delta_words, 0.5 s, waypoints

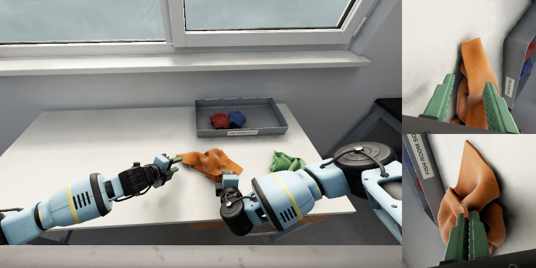R 92 567 302, -1 51 86, 0 86 -51, 3. L -98 571 347, 50 59 63, 36 -80 48, 38. Base. Head 0 48. Camera 1379, 0 74 67, 100 0 0

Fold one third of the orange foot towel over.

R right 1 up 51 near 9 tipnear 5 close 3 B500500500 E500500
